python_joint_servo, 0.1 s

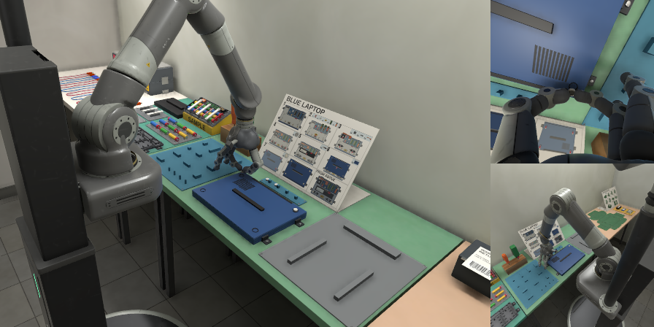R joints -20 39 -11 111 5 35 -117, 556 94 45, 1 0 -100, -29 96 0, 6, tips 0 -17 158, 30 95 176, 0 13 160, -30 95 176. Torso joints 784. Base. Camera -224 -868 737, 56 68 -47, 79 -61 5
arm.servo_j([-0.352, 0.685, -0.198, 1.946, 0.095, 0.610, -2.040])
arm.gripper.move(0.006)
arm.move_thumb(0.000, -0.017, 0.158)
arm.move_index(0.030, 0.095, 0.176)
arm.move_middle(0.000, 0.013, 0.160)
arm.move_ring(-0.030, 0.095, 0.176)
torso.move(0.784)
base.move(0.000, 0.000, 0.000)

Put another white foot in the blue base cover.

arm.servo_j([-0.348, 0.696, -0.191, 1.943, 0.100, 0.602, -2.040])
arm.gripper.move(0.000)
arm.move_thumb(0.000, -0.012, 0.155)
arm.move_index(0.030, 0.094, 0.176)
arm.move_middle(0.000, 0.005, 0.156)
